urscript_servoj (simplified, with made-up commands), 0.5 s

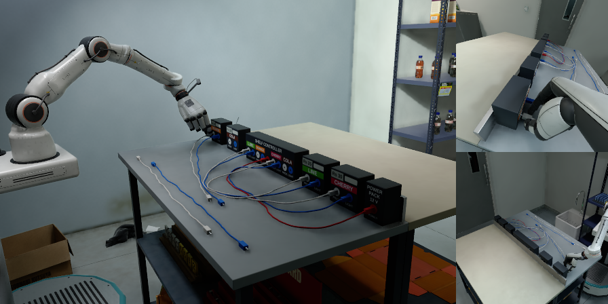R joints -9 49 70 -66 75 122, 811 -41 50, 39 -4 -92, -23 -97 -5, 1, tips 20 51 176, 23 84 178, 10 64 90, -15 61 80, -32 59 73. Torso joints 527. Base. Camera -209 -1604 492, 56 78 -28, 80 -60 -4
servoj([-0.1563, 0.8596, 1.2257, -1.1594, 1.3145, 2.1213])
rq_move(252)
set_thumb([0.020, 0.051, 0.176])
set_index([0.023, 0.084, 0.178])
set_middle([0.010, 0.064, 0.090])
set_ring([-0.015, 0.061, 0.080])
set_little([-0.032, 0.059, 0.073])
set_torso([0.527])
set_base([0.000, 0.000, 0.0000])

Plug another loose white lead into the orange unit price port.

servoj([-0.1671, 0.8339, 1.2955, -1.1636, 1.2969, 2.1786])
rq_move(251)
set_middle([0.010, 0.064, 0.092])
set_ring([-0.015, 0.060, 0.081])
set_little([-0.031, 0.058, 0.074])
